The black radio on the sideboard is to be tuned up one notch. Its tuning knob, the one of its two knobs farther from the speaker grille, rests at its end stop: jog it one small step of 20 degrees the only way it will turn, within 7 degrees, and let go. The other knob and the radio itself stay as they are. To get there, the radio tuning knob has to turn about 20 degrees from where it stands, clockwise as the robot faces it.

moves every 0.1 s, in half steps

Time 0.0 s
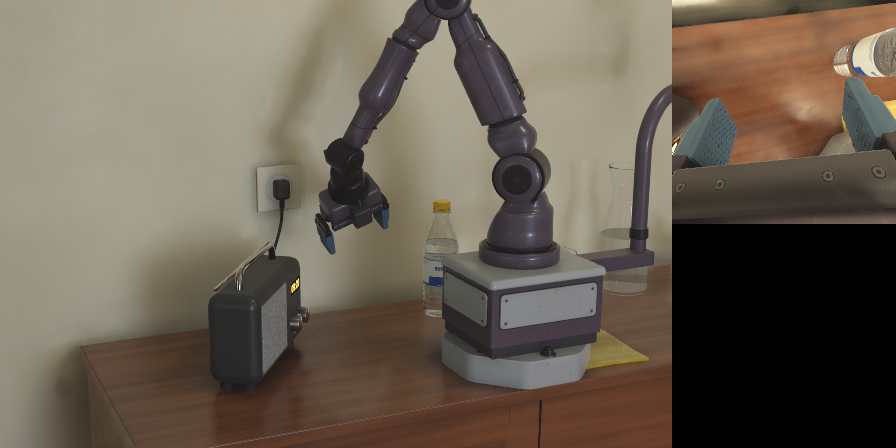C514 R508622723509582557588467535094e545519694

hold
R500502500497496502500
R497506500489490505500
R497510500481484508500
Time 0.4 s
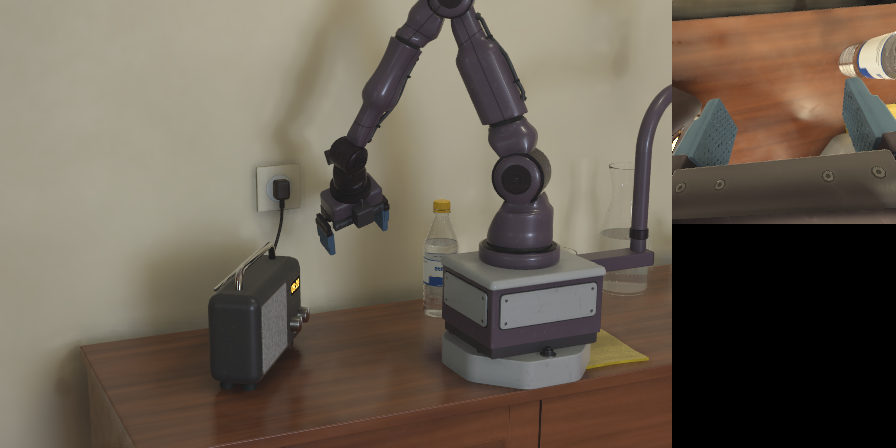C514 R508623723504585552587471541094e546518694

R497512500477480512500
R496514498476478515500
R495514496475478516500
R495516496475476516500
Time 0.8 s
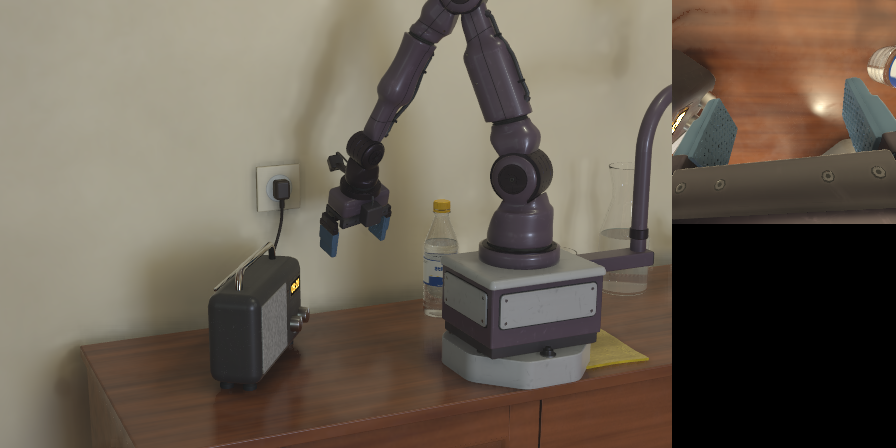C514 R507626723487593535580490558094e551517696

R492518496477476516488
R491520494478476518500
R490522493480476520484
R486524491481476521500
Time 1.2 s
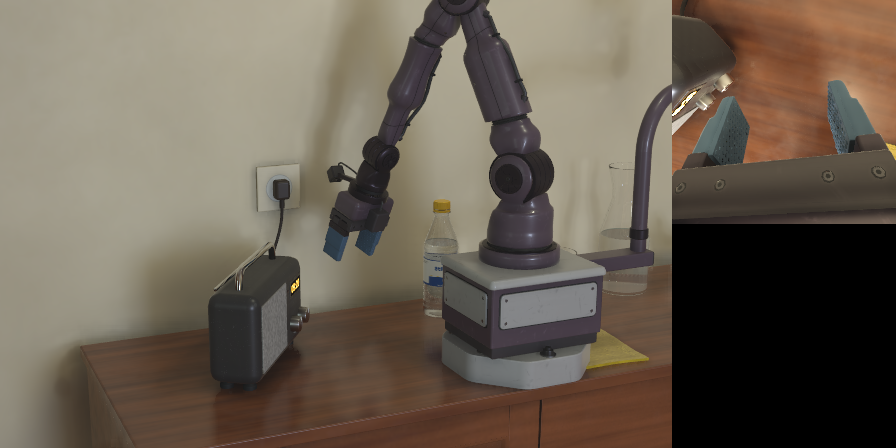C514 R505631722469594515568511572070e552518701

R485526489481476521488
R485530486485476523500
R484532485489476525488
R482534481491476529500
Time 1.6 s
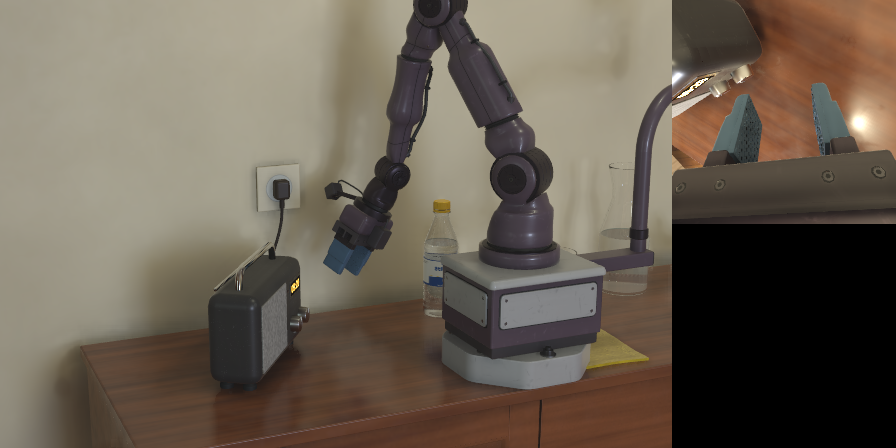C514 R501637718451587498550530581046e543522704

R480536480495478531488
R481536477501480532500
R483536473505482534500
R485536469507484534500
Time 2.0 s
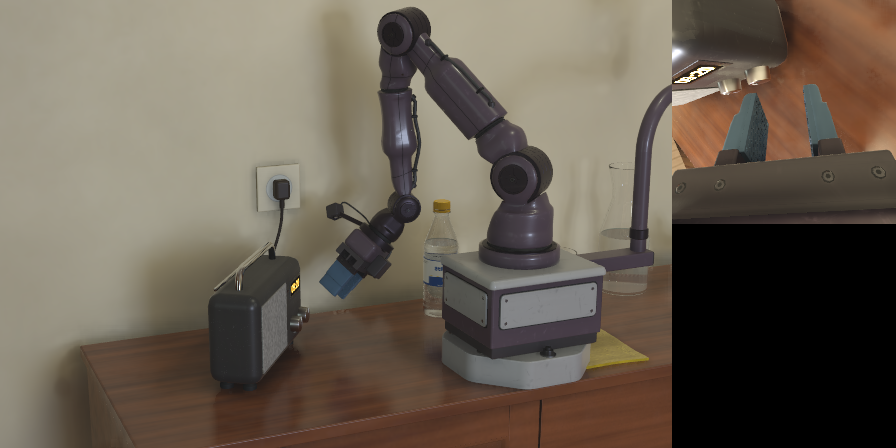C514 R498646713432573490529539587034e529533710

R488534467510486535500
R491530467511488532500
R497524468511492529500
R498516474509496523500e458564500
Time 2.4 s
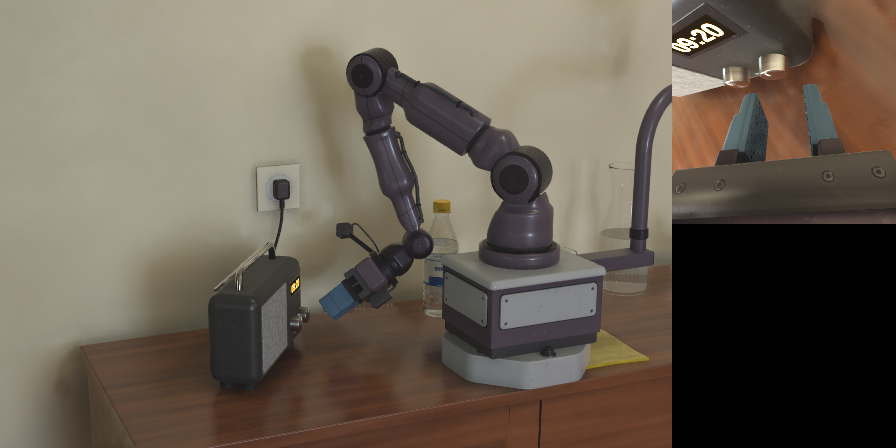C514 R496651707420559489515537592034e516550714

R502510482507498517500e467548489
R502506489504498509500e480530490
hold
hold
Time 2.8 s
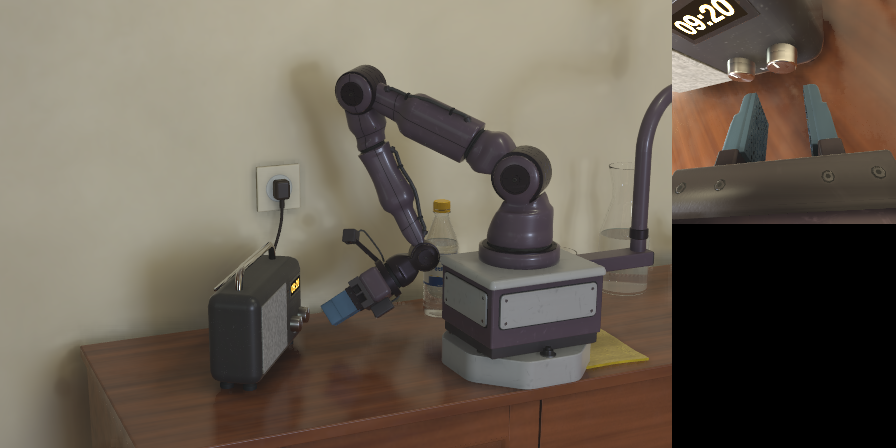C514 R497653704415552490511535593034e511557713

R497500500500502500500
R490504500506508498500e488502474
R482510498509512496500e481502450
R478512501511514495500e484500455
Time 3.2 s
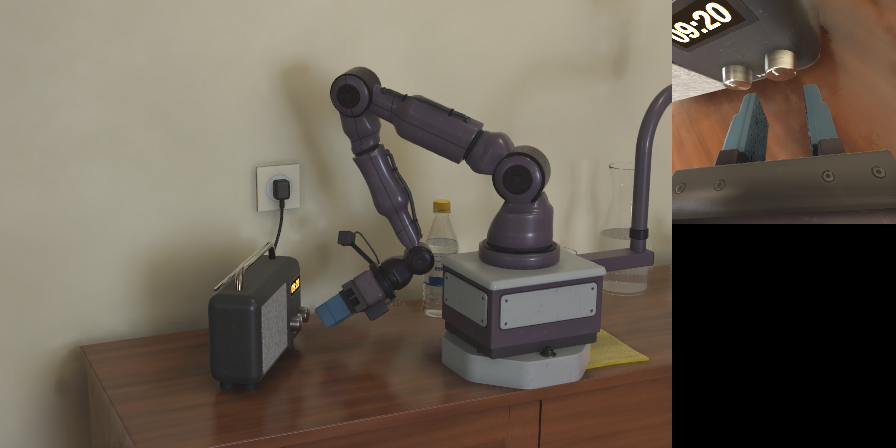C514 R494654704416554498517530594034e509557707

R477510502511514495500
R477504502506510498500
R478500504
R482500506
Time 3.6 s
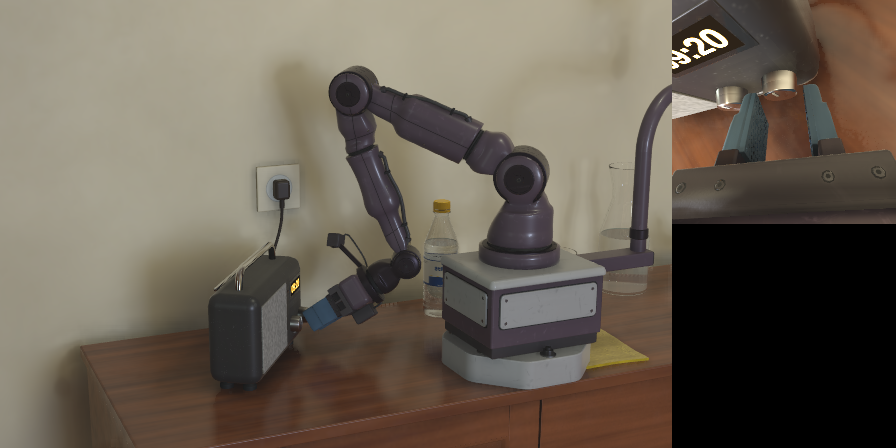C514 R489655705417555505523526594034e508556703

R486500505
R494500502
hold
R500500500502500499494
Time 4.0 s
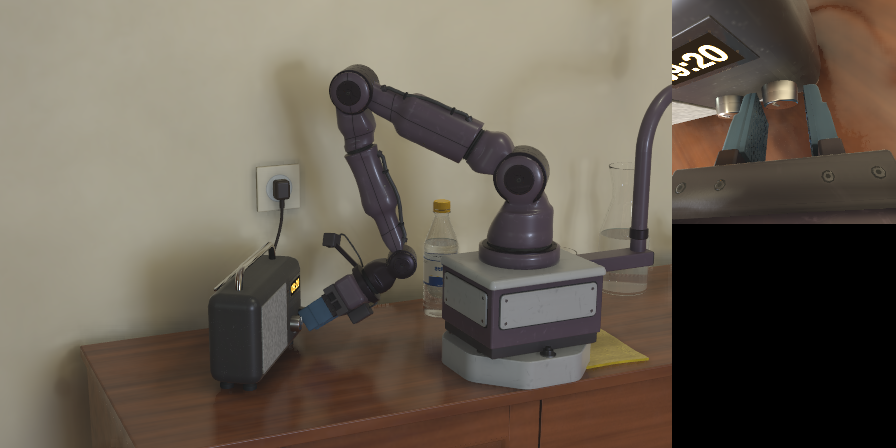C514 R488655705417555505523526594031e508556703

hold
R500500500500500500494
hold
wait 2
R500500500491500501494
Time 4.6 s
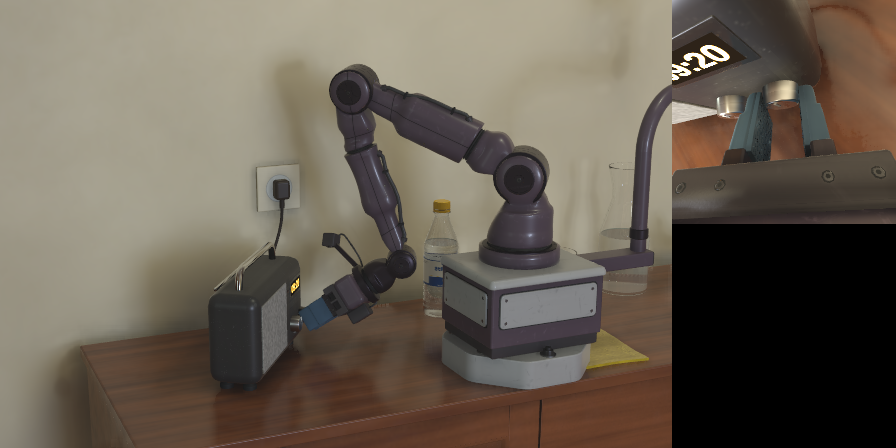C514 R488655705417556505523526594026e508555703

R500500500481500504500
R500500500473500507500
R499498498469500508500
R499498498469500508500
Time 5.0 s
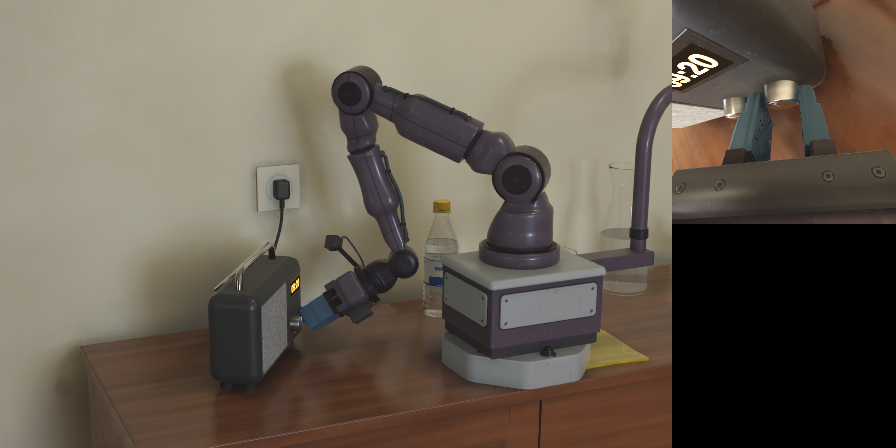C514 R487655704415553496521541589026e510557709

R500498500473502507500
R500500500482502506500
R500500500490500503500
R500500500496500501500
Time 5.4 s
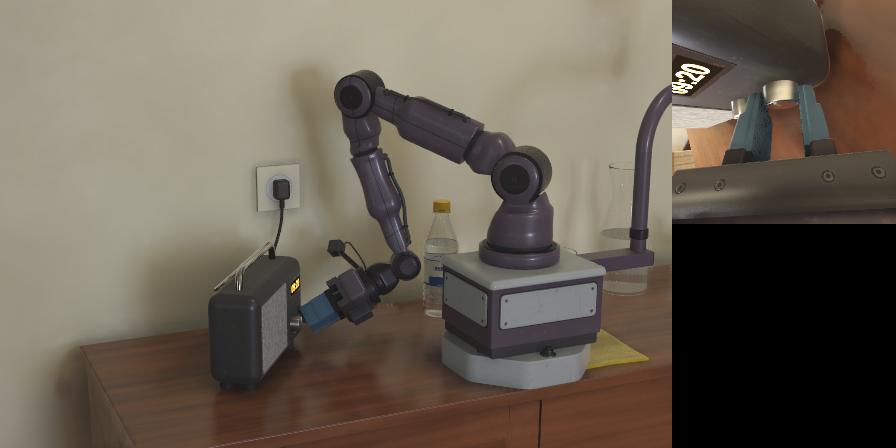C514 R487655704413547487519557580026e511559714

hold
hold
R501500502500500500510
R501500502500500500508
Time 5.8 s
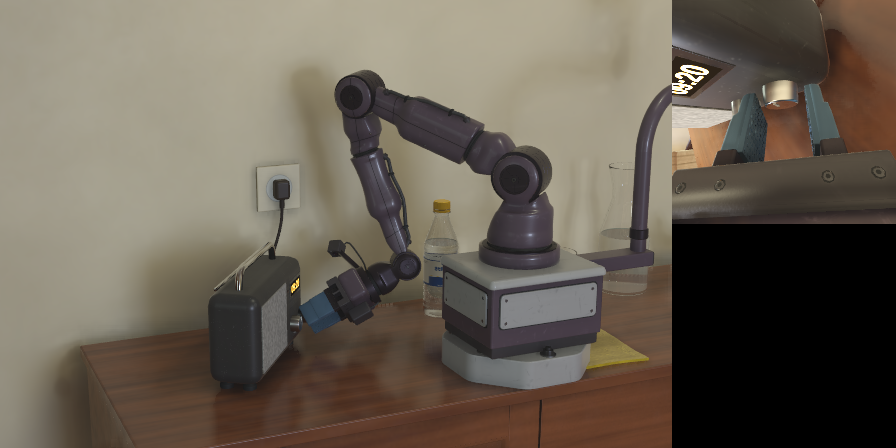C514 R488655704413547487519557580036e511559714

R500500500
hold
R508500497
R523500494
R536496491500498503500
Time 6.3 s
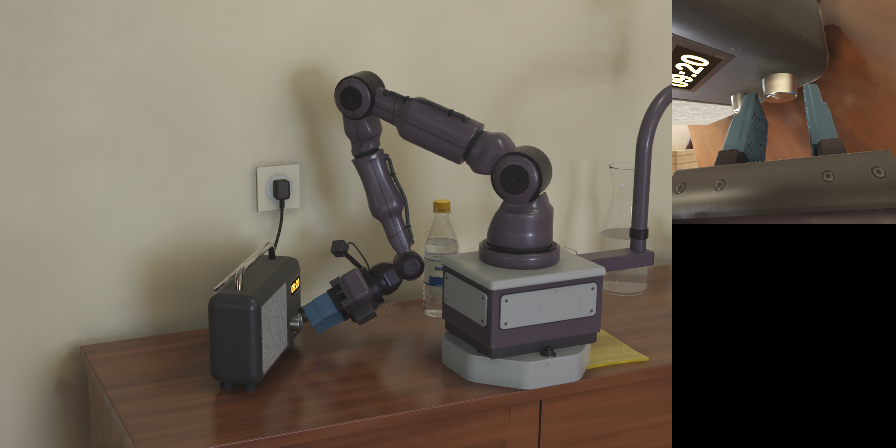C514 R490655704413547487519557580034e511560715

R543490488496494508500
R545486490493492510536
R541486492493492510500
R534486493494492509540
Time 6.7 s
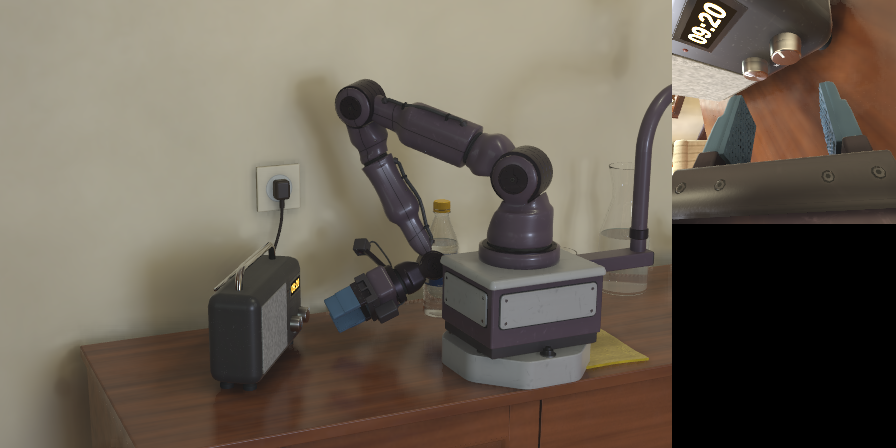C514 R499652702411541481511562578068e511564719

R525490497497494507526
R515494497498496504500
R506498498
hold
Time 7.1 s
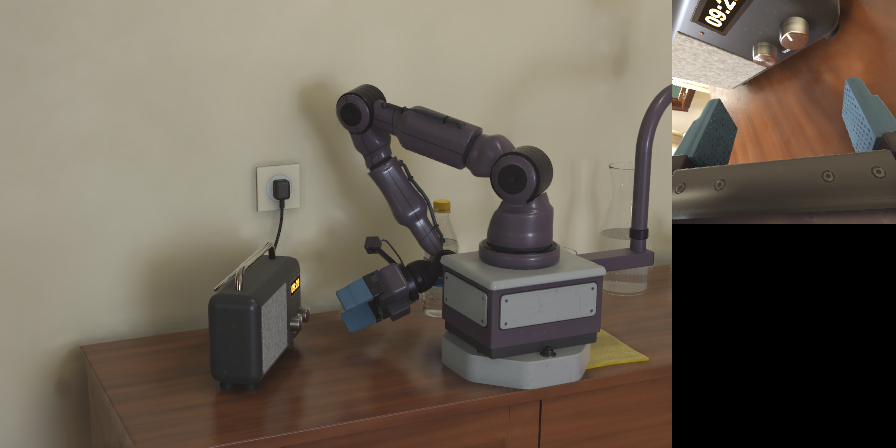C514 R503650701410538477507563577094e511566721

hold
hold
hold
hold
